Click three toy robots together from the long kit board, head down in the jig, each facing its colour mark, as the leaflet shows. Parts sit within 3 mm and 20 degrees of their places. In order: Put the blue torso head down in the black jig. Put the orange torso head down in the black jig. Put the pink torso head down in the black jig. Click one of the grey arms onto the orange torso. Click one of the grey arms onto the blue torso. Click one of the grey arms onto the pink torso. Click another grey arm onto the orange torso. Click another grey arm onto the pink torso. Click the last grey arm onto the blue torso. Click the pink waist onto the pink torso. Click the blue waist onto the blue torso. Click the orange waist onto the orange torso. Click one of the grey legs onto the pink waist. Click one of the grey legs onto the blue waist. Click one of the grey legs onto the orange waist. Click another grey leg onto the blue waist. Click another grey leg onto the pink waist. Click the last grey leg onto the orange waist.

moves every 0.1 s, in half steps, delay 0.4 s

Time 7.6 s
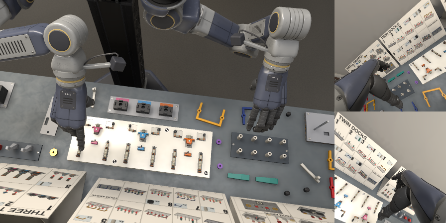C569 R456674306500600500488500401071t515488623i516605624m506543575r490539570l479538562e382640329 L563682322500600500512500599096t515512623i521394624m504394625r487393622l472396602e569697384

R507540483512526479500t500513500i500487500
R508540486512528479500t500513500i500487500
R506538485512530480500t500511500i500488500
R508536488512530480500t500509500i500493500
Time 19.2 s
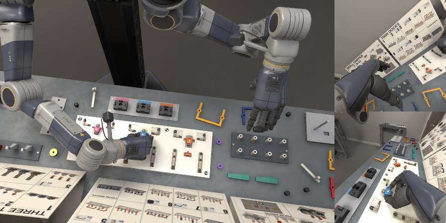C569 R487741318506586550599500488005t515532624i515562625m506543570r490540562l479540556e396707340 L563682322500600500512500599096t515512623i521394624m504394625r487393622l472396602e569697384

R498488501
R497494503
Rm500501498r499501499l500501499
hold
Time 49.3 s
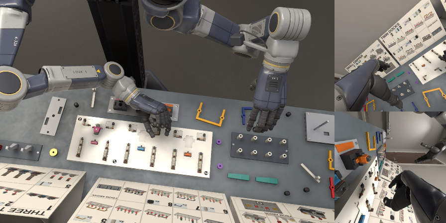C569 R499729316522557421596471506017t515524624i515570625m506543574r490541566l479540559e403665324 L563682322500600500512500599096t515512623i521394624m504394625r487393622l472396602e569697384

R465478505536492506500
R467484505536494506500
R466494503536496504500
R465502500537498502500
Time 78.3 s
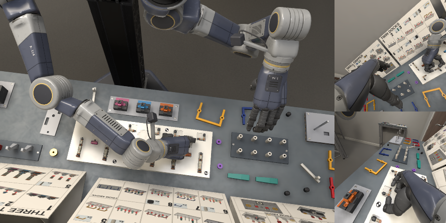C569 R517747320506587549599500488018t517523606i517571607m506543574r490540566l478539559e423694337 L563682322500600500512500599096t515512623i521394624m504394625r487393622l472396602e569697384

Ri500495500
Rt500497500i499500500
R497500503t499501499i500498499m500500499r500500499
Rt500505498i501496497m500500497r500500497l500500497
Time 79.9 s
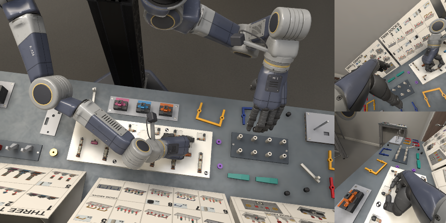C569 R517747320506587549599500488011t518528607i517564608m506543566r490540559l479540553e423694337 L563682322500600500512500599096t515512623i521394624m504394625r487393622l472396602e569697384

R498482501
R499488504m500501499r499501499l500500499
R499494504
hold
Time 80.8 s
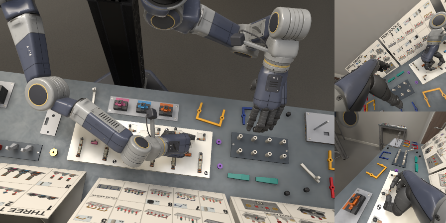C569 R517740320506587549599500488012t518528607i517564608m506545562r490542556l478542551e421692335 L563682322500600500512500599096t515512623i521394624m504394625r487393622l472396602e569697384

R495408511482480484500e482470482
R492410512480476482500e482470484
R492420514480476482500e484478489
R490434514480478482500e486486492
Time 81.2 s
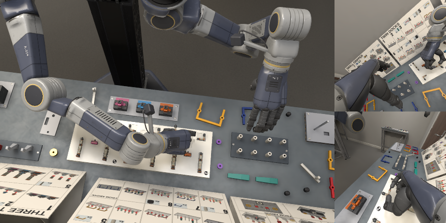C569 R517732320507589545600495494012t517528607i517564608m506545562r490542556l478542551e420691334 L563682322500600500512500599096t515512623i521394624m504394625r487393622l472396602e569697384

R489450516481478480500e485494494
R489466516479478479500
R489480518479480479500
R489498518479480479500
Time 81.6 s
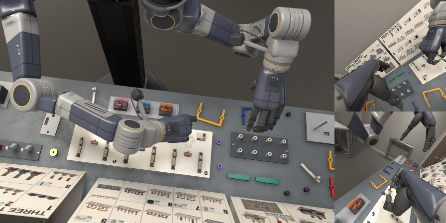C569 R516713322513594532598482513012t517528607i517564608m506545562r490542556l478542551e415686331 L563682322500600500512500599096t515512623i521394624m504394625r487393622l472396602e569697384

R486512519479480479500
R486520519478480481500
R486524521478480481500
R486524521478480481500
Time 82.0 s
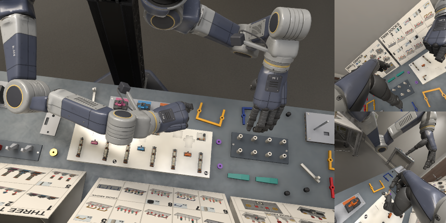C569 R514707325523595520590471532012t517528607i517564608m506545562r490542556l478542551e411686330 L563682322500600500512500599096t515512623i521394624m504394625r487393622l472396602e569697384

R486518521479480479500
R486508521478480481500
R486500521478480481500
R486494521476480481500
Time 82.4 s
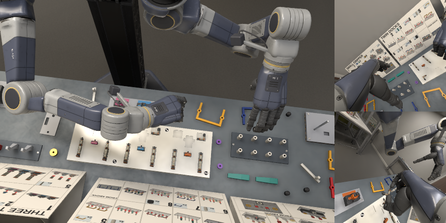C569 R512712328535593508579466551012t517528607i517564608m506545562r490542556l478542551e406694332 L563682322500600500512500599096t515512623i521394624m504394625r487393622l472396602e569697384

R486492521476480483500e484510506
R486492521478480483500e484508506
R486494521478480483500e485512508
R486502521476480481500
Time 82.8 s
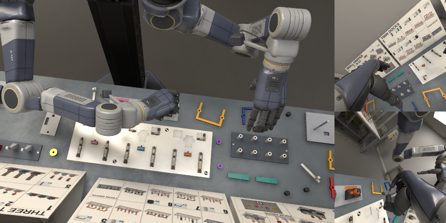C569 R510713332548588499565465568012t517528607i517564608m506545562r490542556l478542551e402700335 L563682322500600500512500599096t515512623i521394624m504394625r487393622l472396602e569697384

R485512523476480481500
R483522524476480483500
R483530524476482483500
R485540525476482481500
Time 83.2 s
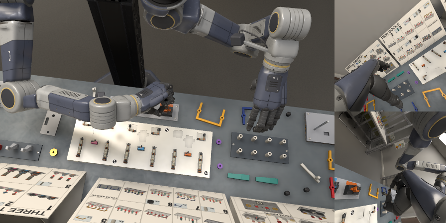C569 R507712336560579492549471582012t517528607i517564608m506545562r490542556l478542551e398703337 L563682322500600500512500599096t515512623i521394624m504394625r487393622l472396602e569697384

R485546525476482481500
R485552525476482481500
R486556527476482481500e480532540
R487550523480484484500e484526535
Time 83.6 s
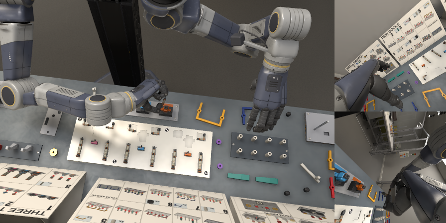C569 R505717340573568487533482593012t517528607i517564608m506545562r490542556l478542551e394710342 L563682322500600500512500599096t515512623i521394624m504394625r487393622l472396602e569697384

R489540516484488489500e492522529
R495538509491494493500e496516520
R501536504
R501526502
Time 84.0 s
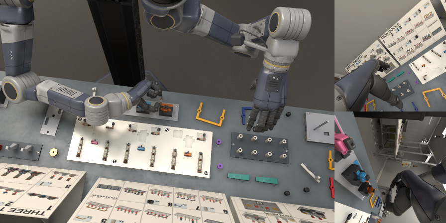C569 R502728346583554487518495598012t517528607i517564608m506545562r490542556l478542551e390718352 L563682322500600500512500599096t515512623i521394624m504394625r487393622l472396602e569697384

R501516502
R499508502
hold
R498500501
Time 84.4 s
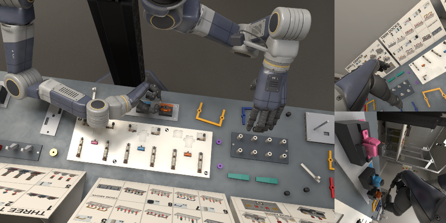C569 R502736347586549488514499599012t517528607i517564608m506545562r490542556l478542551e388722357 L563682322500600500512500599096t515512623i521394624m504394625r487393622l472396602e569697384

R499500502
R499500502
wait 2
R499500502499504498500
R504502501497506495500
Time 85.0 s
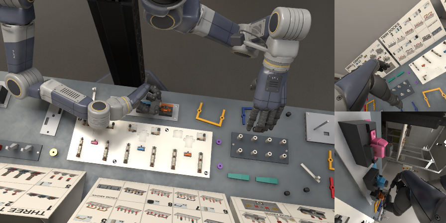C569 R502738347586550488514499599012t517528607i517564608m506545562r490542556l478542551e389723358 L563682322500600500512500599096t515512623i521394624m504394625r487393622l472396602e569697384

R503502503497504495500
R499504502
R498506501
R498506501
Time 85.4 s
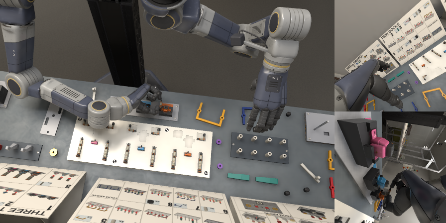C569 R503738347586548486516500599012t517528607i517564608m506545562r490542556l478542551e389723359 L563682322500600500512500599096t515512623i521394624m504394625r487393622l472396602e569697384

R499506502
R499506502
hold
R498504501
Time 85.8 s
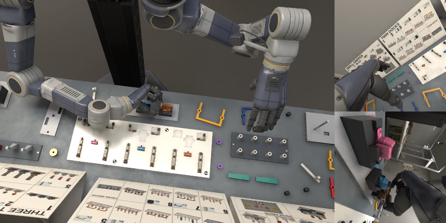C569 R503739347587547484517500598012t517528607i517564608m506545562r490542556l478542551e388724360 L563682322500600500512500599096t515512623i521394624m504394625r487393622l472396602e569697384

hold
hold
R498498499
R498494499
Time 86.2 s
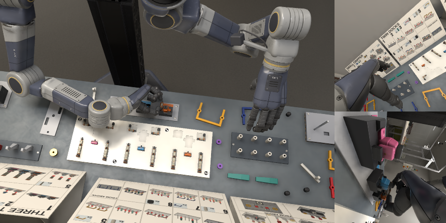C569 R503740347587547485517500598012t516528607i517564608m506545562r490542556l478542551e389724361 L563682322500600500512500599096t515512623i521394624m504394625r487393622l472396602e569697384

R498494501
R498494501
hold
R499496502
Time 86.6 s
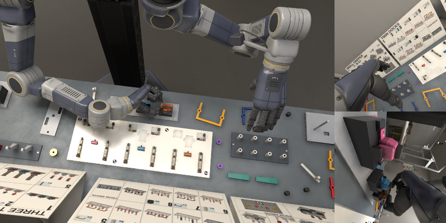C569 R503740347587547485517500599012t517528607i517564608m506545562r490542556l478542551e389724361 L563682322500600500512500599096t515512623i521394624m504394625r487393622l472396602e569697384

hold
hold
hold
R497500503t500504498i501496499
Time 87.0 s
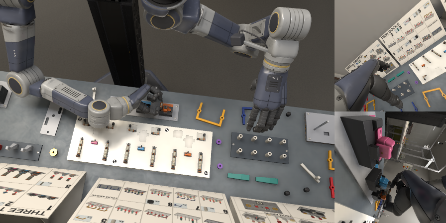C569 R503739347587547485517500598012t517528607i517564608m506545562r490542556l478542551e389724360 L563682322500600500512500599096t515512623i521394624m504394625r487393622l472396602e569697384

R497502503t499500500i500499500
R498502501t500498500i500502500
Rt500497500i500503500
R499500502t500495500i499506500m500500501
Rm500499505r500498503l500499501
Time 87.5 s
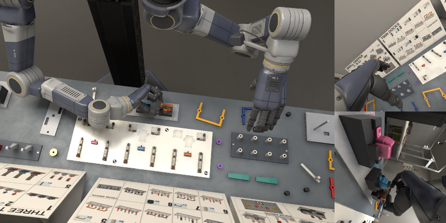C569 R503739347587547484517500598012t517528607i517564608m506545562r490542556l478542551e389724360 L563682322500600500512500599096t515512623i521394624m504394625r487393622l472396602e569697384

R497498503i499503499m500499506r500498506l501498505
R493496502t500500499i500501499m500500506l501499504
R488490505m500500506l501498504
R482482505m500500505r500500502l501499505
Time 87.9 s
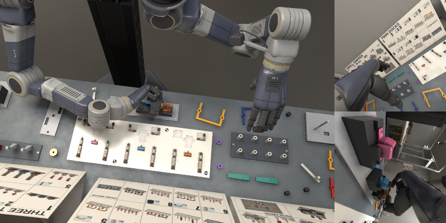C569 R503740347587547485517500598016t517525607i517567609m506545562r490542556l478542551e389724361 L563682322500600500512500599096t515512623i521394624m504394625r487393622l472396602e569697384

R471474506m500499504r500500502
R467468507502500501500r500500502
R477470502507504506500r500500502
R489472495511508512500m500500501r500500502
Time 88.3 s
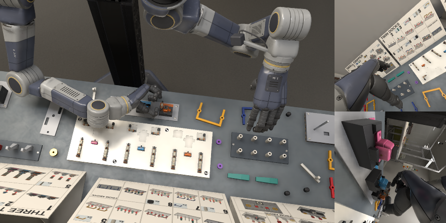C569 R502739347587547484517501598019t517523607i517570608m506545570r490540562l478540555e388725361 L563682322500600500512500599096t515512623i521394624m504394625r487393622l472396602e569697384

R493470490518514516500r500500502e496480470
R493468488524518519500
R492472485525518522500
R490476485523518521500
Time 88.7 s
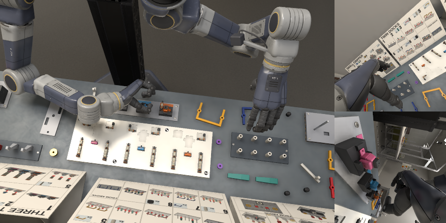C569 R496733348586549484519499598019t517523606i517570608m506544574r490540564l479539559e385725362 L563682322500600500512500599096t515512623i521394624m504394625r487393622l472396602e569697384

R490480485524520519500
R490486485524522519500
R488494484524522519500
R488502484524520519500
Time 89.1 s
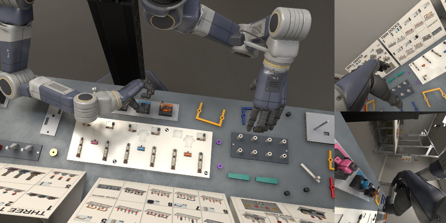C569 R495727344576563484531487594019t517523606i517570608m506544574r490540566l479539560e384720356 L563682322500600500512500599096t515512623i521394624m504394625r487393622l472396602e569697384

R488506484526520520500
R488510484524522517500
R488510484524522517500
R487510486524522519500e495488488
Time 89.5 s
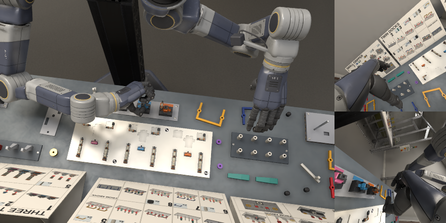C569 R492725340562577486549476584019t517523606i517570608m506544574r490540566l479539560e384717351 L563682322500600500512500599096t515512623i521394624m504394625r487393622l472396602e569697384

R489506487524522519500e496486486
R487504486524522517500e499488489
R487502486524520517500
R489498487524520519500
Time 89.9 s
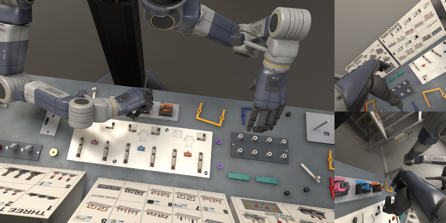C569 R489727337549587493565469570019t517523606i517570608m506544574r490540566l479539560e384715350 L563682322500600500512500599096t515512623i521394624m504394625r487393622l472396602e569697384

R489498487524522519500
R487500486524522519500
R487502486524520519500
R489504488524520517500
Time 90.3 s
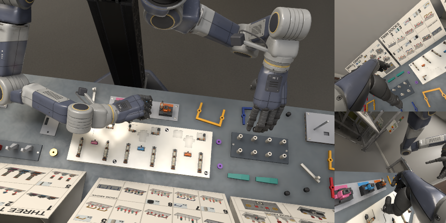C569 R486729334536593503579468552019t517523606i517570608m506544574r490540566l479539560e383713347 L563682322500600500512500599096t515512623i521394624m504394625r487393622l472396602e569697384

R487510488524522517500
R487514488524522519500
R487518488524522519500
R487522488522522519500
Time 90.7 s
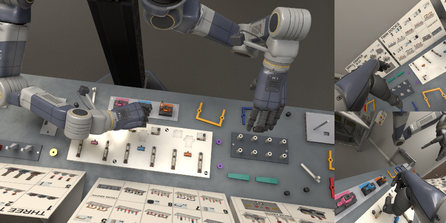C569 R484729331523596516591473532019t517523606i517570608m506544574r490540566l479539560e384710344 L563682322500600500512500599096t515512623i521394624m504394625r487393622l472396602e569697384

R485526487522522519500
R487526488522522519500e498492493
R490524491516520515500
R491518493511516512500
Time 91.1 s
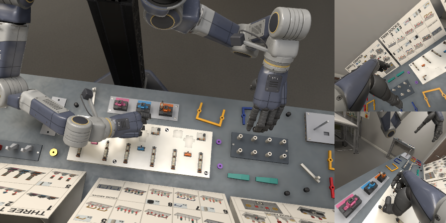C569 R481732328513594531598482512019t517523606i517570608m506544574r490540566l479539560e384709343 L563682322500600500512500599096t515512623i521394624m504394625r487393622l472396602e569697384

R493512496508510509500
R494506498505506504500
hold
R498500501502502501500
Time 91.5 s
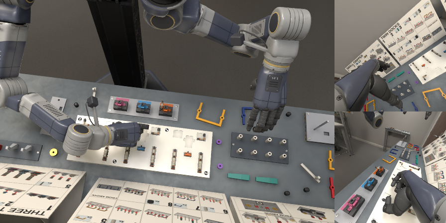C569 R478738326507589544600495494019t517523606i517570608m506544574r490540566l479539560e384708343 L563682322500600500512500599096t515512623i521394624m504394625r487393622l472396602e569697384

hold
R499500502
hold
hold
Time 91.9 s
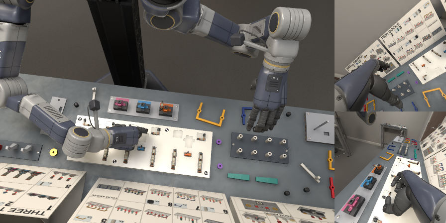C569 R477740325506588548599499488019t517523606i517570608m506544574r490540566l479539560e384708343 L563682322500600500512500599096t515512623i521394624m504394625r487393622l472396602e569697384

R498504501
R498510501
R499520504
R499530504
R499528502
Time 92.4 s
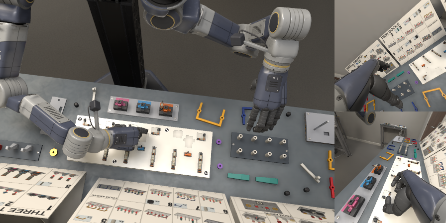C569 R477740325506587548599500488019t517523606i517570608m506544574r490540566l479539560e384708343 L563682322500600500512500599096t515512623i521394624m504394625r487393622l472396602e569697384

R499518502
R497510503
R498504501
hold
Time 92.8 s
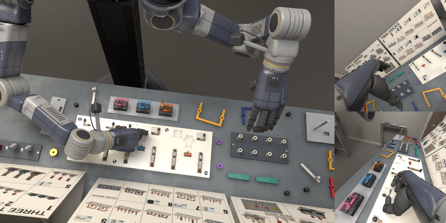C569 R477745325506587549599500488019t517523606i517570608m506544574r490540566l479539560e384710344 L563682322500600500512500599096t515512623i521394624m504394625r487393622l472396602e569697384

hold
hold
Rt500505500i501495500
hold
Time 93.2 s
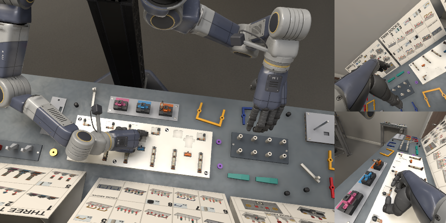C569 R477747325506587549599500488019t517523606i517570608m506544574r490540566l479539560e385711345 L563682322500600500512500599096t515512623i521394624m504394625r487393622l472396602e569697384

hold
Rt500502500i500495500
Ri500495500
Rt500497500i500499500
Rt500501498i501498498m500500499r500500499l500500499
Rt500505498i501496497m500500497r500500497l500500497
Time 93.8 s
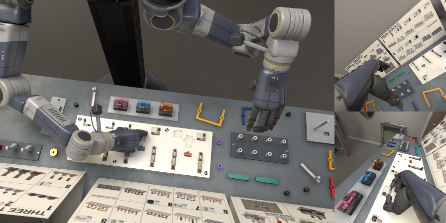C569 R477747325506587548599500488012t517527606i518566608m506544574r490540566l479539560e385711345 L563682322500600500512500599096t515512623i521394624m504394625r487393622l472396602e569697384

Rt500509497i501492496l501500497
Ri501491497m500500497r500500497
Rm500500497r500500497l501501497
Rm500500497
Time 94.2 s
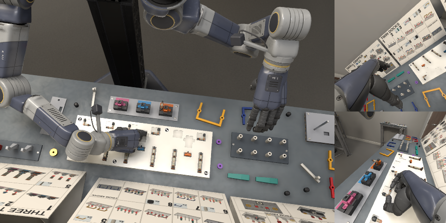C569 R477747325506587548599500488013t517526606i518564608m506544574r490540566l479539559e385711345 L563682322500600500512500599096t515512623i521394624m504394625r487393622l472396602e569697384

Rm500500497r500500497
Rm500500497r500501497l500500498
hold
R499498504m500500497r500501497l500500498
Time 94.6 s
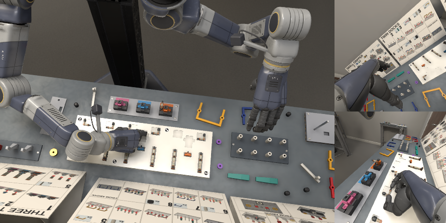C569 R477747325506587548599500488012t517528607i517565608m506544570r490540562l479539556e385711345 L563682322500600500512500599096t515512623i521394624m504394625r487393622l472396602e569697384

R499492504
R498484501
R498478501i502490495m500501498r500501499l500501499
R499476504
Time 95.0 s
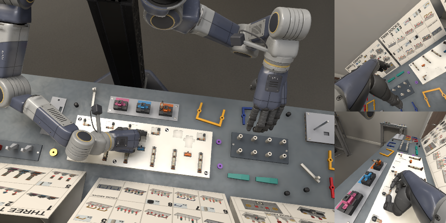C569 R477747325506587548599500488011t517528607i517565608m506544566r490541558l479540553e385711345 L563682322500600500512500599096t515512623i521394624m504394625r487393622l472396602e569697384

R499476504
R498480501r499501499l500501499
R498486501
R499492502500498500500
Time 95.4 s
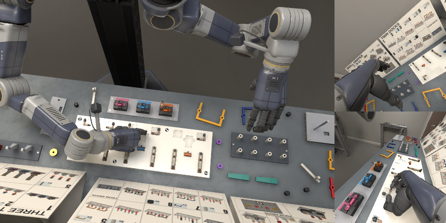C569 R477744325506587548599500488012t517528607i518565608m506544564r490541557l478540552e385710344 L563682322500600500512500599096t515512623i521394624m504394625r487393622l472396602e569697384

R499496502
hold
hold
hold
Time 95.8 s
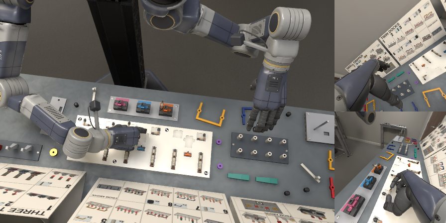C569 R477740325506587548599500488012t517528607i518565608m506545563r490542556l478541551e384709343 L563682322500600500512500599096t515512623i521394624m504394625r487393622l472396602e569697384

R499470502495496496500e495486490
R501440502490490491500e494478484
R501418502486484484500e497474482
R503406505483480479500
R503406503481478478500
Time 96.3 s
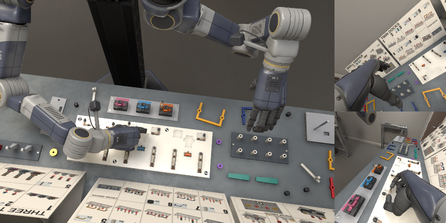C569 R477739325506587548599500489012t517528607i518565608m506545563r489542556l478542551e385708343 L563682322500600500512500599096t515512623i521394624m504394625r487393622l472396602e569697384

R503416505481476478500
R505430505481476478500
R505444505483478479500
R504460507484478477500
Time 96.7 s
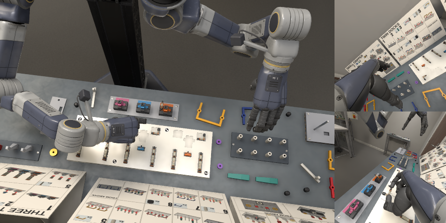C569 R478721325512591539599486502012t517528607i518565608m506545563r489542556l478542551e384703339 L563682322500600500512500599096t515512623i521394624m504394625r487393622l472396602e568697384

R502474509484478477500e502500499
R501488511484478477500
R501498511482478476500
R500508515482478476500
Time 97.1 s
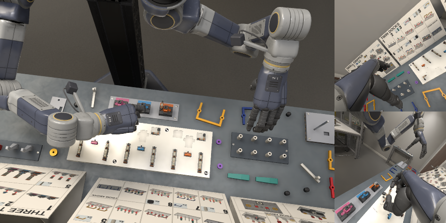C569 R480707325521593528593472522012t517528607i518565608m506545563r489542556l478542551e385699336 L563682322500600500512500599096t515512623i521394624m504394625r487393622l472396602e568697384

R498514516483478479500
R498514516481478478500
R498512516479478477500
R498508516479480477500
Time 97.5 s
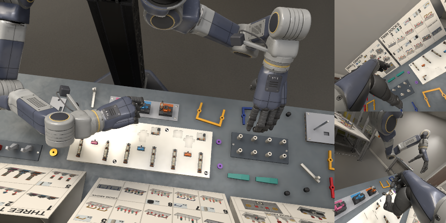C569 R481705326534592520581460542012t517528607i518565608m506545563r489542556l478542551e386701338 L563682322500600500512500599096t515512623i521394624m504394625r487393622l472396602e569697384

R498504516479482477500
R499502516477482479500
R501500517477482479500
R503502518475484478500
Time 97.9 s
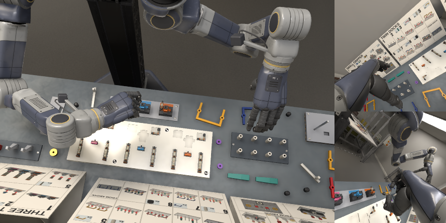C569 R482708329546587514566455561012t517528607i518565608m506545563r489542556l478542551e386707341 L563682322500600500512500599096t515512623i521394624m504394625r487393622l472396602e569697384

R503506520475486478500e494514515
R500514521473486480500
R500522523473488480500
R499530527473488480500
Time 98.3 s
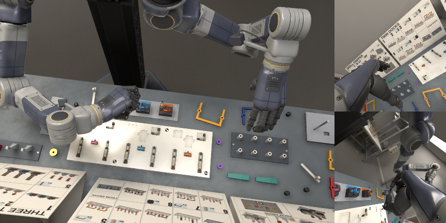C569 R483708332559580506549458576012t517528607i518565608m506545563r489542556l478542551e386711344 L563682322500600500512500599096t515512623i521394624m504394625r487393622l472396602e569697384

R498536530472488482500
R495546532470488481500
R492552535470490481500
R489558538471490484500
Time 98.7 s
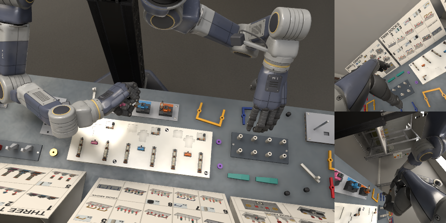C569 R484711336571570497535468588012t517528607i518565608m506545563r489542556l478542551e385715349 L563682322500600500512500599096t515512623i521394624m504394625r487393622l472396602e569697384

R487560540471488485500
R486554535475490487500
R489544530480492490500e499522560
R495540517489496495500e500512537
